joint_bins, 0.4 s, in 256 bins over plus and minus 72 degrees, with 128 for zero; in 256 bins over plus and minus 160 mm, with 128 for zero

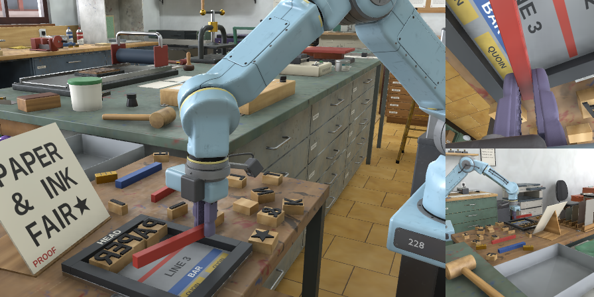R joints 34 43 10 85 -24 59 -35, 579 -274 62, 3 0 -100, -5 -100 -1, 11. Torso joints 489. Base. Camera 1044 132 388, -74 -60 -30, -63 78 0

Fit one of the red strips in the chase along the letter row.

140 136 133 115 124 133 98 25 128 128 128 128
